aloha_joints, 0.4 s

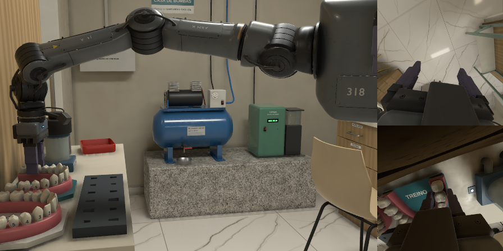R joints -38 106 -4 47 -64 38 124, 270 -827 50, 0 0 -100, -89 -45 0, 36. L joints 158 13 -114 118 -48 55 -158, 321 12 320, 0 0 -100, 0 -100 0, 94. Torso joints 547. Base. Camera 1015 -56 333, -90 -40 -17, -41 91 0
[2.756, 0.228, -1.991, 2.052, -0.841, 0.958, -2.765, 1.00, -0.670, 1.843, -0.071, 0.821, -1.113, 0.659, 2.168, 0.39, 0.547, 0.000, 0.000, 0.000]

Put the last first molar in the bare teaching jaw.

[2.756, 0.228, -1.990, 2.052, -0.841, 0.958, -2.765, 1.00, -0.436, 1.841, -0.140, 0.864, -1.265, 0.563, 2.097, 0.39, 0.547, 0.000, 0.000, 0.000]
